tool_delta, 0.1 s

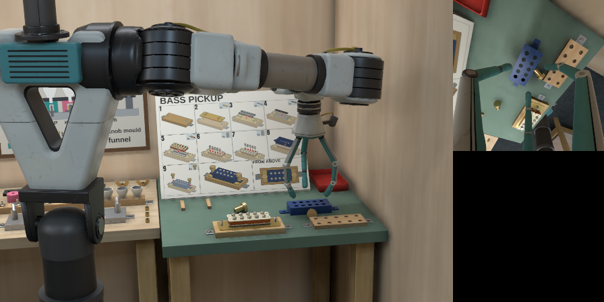R 195 591 1706, 0 100 -1, 7 -1 -100, 83, tips 0 -49 200, 41 24 200, -42 24 200. Base. Camera 653, -1 27 96, 100 3 0

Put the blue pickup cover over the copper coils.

R505497519500500494501t500500500i500500500m500500500 B500500500
